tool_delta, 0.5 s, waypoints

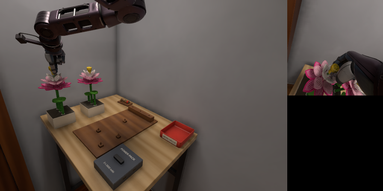R -364 153 576, -6 100 5, -44 -8 89, 4, tips 12 32 103, 20 51 105, 5 44 103, -8 36 47, -18 35 43. Base. Camera 402, 3 38 92, 100 -7 0

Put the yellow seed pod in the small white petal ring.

R497501500501507501497t502506498i499493498m500499500r500500500l500500500 B500500500
